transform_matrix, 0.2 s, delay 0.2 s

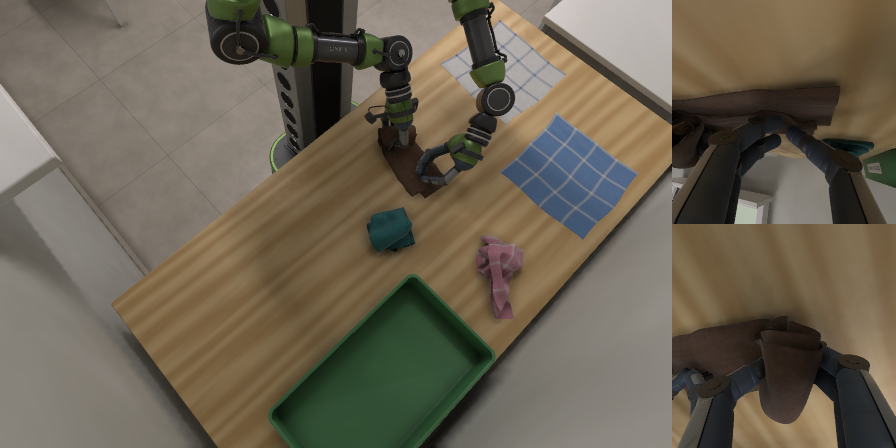R 280 -67 803, 10 -4 -99, -93 36 -11, 9, tips 0 -12 142, 12 14 144, -12 14 144. L 403 -83 804, -33 -63 -71, 88 -47 0, 3, tips 0 11 146, 12 -10 146, -12 -10 147. Base. Camera 587 -572 1750, -24 23 -94, 68 73 1
right matrix: -0.364 -0.926 0.103 0.280 -0.931 0.362 -0.038 -0.067 -0.002 -0.109 -0.994 0.803; gripper: 0.009; thumb: 0.000 -0.012 0.142; index: 0.012 0.014 0.144; middle: -0.012 0.014 0.144
left matrix: 0.327 0.885 -0.332 0.403 0.626 -0.466 -0.625 -0.083 -0.708 -0.003 -0.706 0.804; gripper: 0.003; thumb: 0.000 0.011 0.146; index: 0.012 -0.010 0.146; middle: -0.012 -0.010 0.147
base: 0.000 0.000 0.000

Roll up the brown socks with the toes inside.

right matrix: -0.364 -0.926 0.102 0.277 -0.931 0.362 -0.037 -0.065 -0.002 -0.109 -0.994 0.803; gripper: 0.000; thumb: 0.000 0.001 0.137; index: 0.012 0.003 0.141; middle: -0.012 0.002 0.141
left matrix: 0.328 0.885 -0.331 0.403 0.627 -0.466 -0.624 -0.083 -0.707 -0.002 -0.707 0.803; gripper: 0.005; index: 0.012 -0.011 0.147
